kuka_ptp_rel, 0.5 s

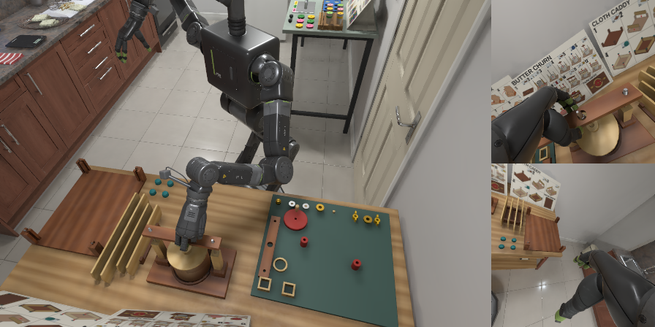R joints 40 115 -3 138 107 -72 44, 272 -318 437, 0 0 -100, 100 0 0, 96, tips 15 -12 123, 21 106 124, 4 106 125, -13 107 122, -28 104 102. L joints 39 35 -9 94 21 -93 44, 558 393 230, 10 -14 -99, -80 -60 0, 31, tips 15 -23 124, 24 -69 126, 6 -70 125, -10 -43 56, -22 -42 51. Torso joints 372. Base. Camera 696 861 1042, -42 -52 -74, -74 67 -4

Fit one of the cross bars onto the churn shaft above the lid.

L: PTP_REL {A1 -4.95, A2 -0.98, A3 -0.01, A4 -1.64, A5 -1.73, A6 6.13, A7 0.70}
L: GRIP(16.6)
